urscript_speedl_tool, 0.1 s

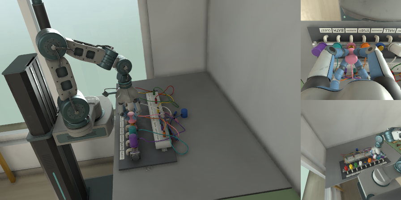R -159 647 948, 0 100 0, 63 0 78, 27, tips 0 -21 157, 23 0 157, 0 25 157, -23 0 157. Base. Camera 782, -5 52 85, 100 10 0

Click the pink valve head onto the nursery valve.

speedl(in_tool([0.000, -0.001, 0.006, 0.00, 0.00, 0.00]), a=5)
rq_move(235)
set_thumb([0.000, 0.000, 0.000])
set_index([0.000, 0.000, 0.000])
set_middle([0.000, 0.000, 0.000])
set_ring([0.000, 0.000, 0.000])
set_base([0.000, 0.000, 0.00])
